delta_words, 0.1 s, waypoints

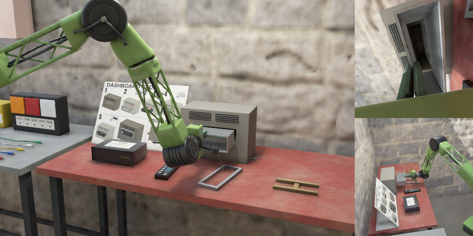R 100 411 1372, 39 1 92, 0 100 -1, 4. Base. Camera 550, 0 25 97, 100 1 0

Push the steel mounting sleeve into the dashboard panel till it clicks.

R right 4 away 6 tipaway 0 close 4 B500500500
